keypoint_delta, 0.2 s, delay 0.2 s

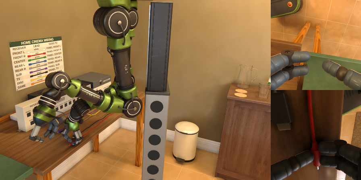R -336 726 1116, 1 99 -14, 90 -7 -42, 6, tips 0 -11 127, 12 12 130, -12 12 130. L -336 483 766, -11 99 7, -36 2 -93, 18, tips 0 18 129, 12 -17 131, -12 -17 131. Base. Camera 726, 1 33 94, 100 -3 0

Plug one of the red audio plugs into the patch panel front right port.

R485455523502500500487501499t500511494i500489494m500491495 L500500500497500495501500504t500500500i500500500m500500500 B500500500
